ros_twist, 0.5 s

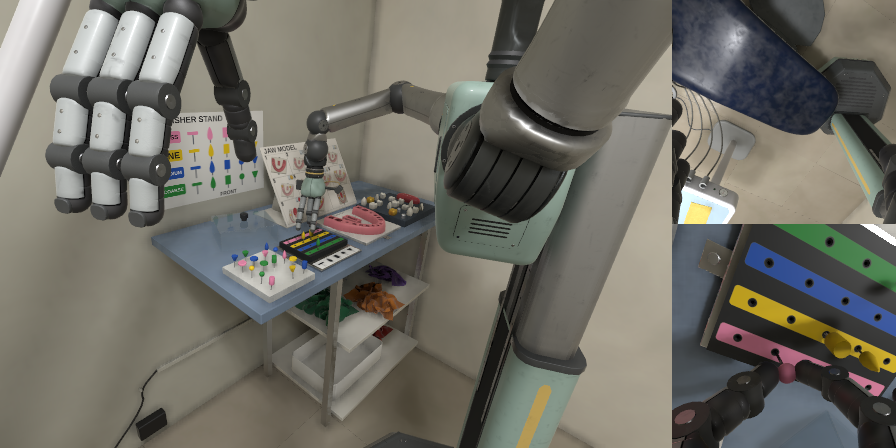R 482 -358 73, -2 10 -99, -7 99 10, 9, tips 0 -12 145, 23 83 143, 0 14 147, -23 83 143. L 320 459 457, 0 0 -100, 0 -100 0, 126, tips 0 76 145, 23 -74 147, 0 -74 147, -23 -74 147. Base. Camera 164 676 520, 21 -90 -39, -97 -25 7

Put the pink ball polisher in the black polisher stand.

right_twist: {linear: {x: 0.001, y: -0.002, z: -0.006}, angular: {x: 0.00, y: 0.00, z: 0.00}}
right_gripper: {position: 0.000}
right_thumb: {thumb_x: 0.000, thumb_y: -0.002, thumb_z: 0.003}
right_index: {index_x: 0.000, index_y: 0.000, index_z: 0.000}
right_middle: {middle_x: 0.000, middle_y: -0.002, middle_z: 0.000}
right_ring: {ring_x: 0.000, ring_y: 0.000, ring_z: 0.000}
left_twist: {linear: {x: 0.000, y: 0.000, z: 0.000}, angular: {x: 0.00, y: 0.00, z: 0.00}}
left_gripper: {position: 0.126}
left_thumb: {thumb_x: 0.000, thumb_y: 0.000, thumb_z: 0.000}
left_index: {index_x: 0.000, index_y: 0.000, index_z: 0.000}
left_middle: {middle_x: 0.000, middle_y: 0.000, middle_z: 0.000}
left_ring: {ring_x: 0.000, ring_y: 0.000, ring_z: 0.000}
cmd_vel: {linear: {x: 0.000, y: 0.000}, angular: {z: 0.000}}
